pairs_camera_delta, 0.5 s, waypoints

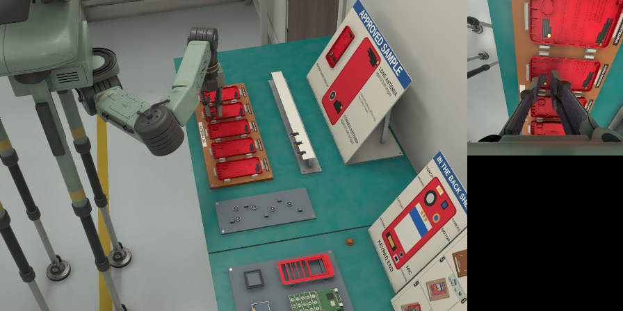R -62 -140 1821, 8 74 67, 97 -22 12, 19. Base. Camera 1203, -5 -72 -70

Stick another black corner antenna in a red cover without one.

position x=+12 y=-2 z=+6 rotation rx=+3.9 ry=+1.2 rz=-6.0 | base forward=+0 left=+0 turn_left=+0.0
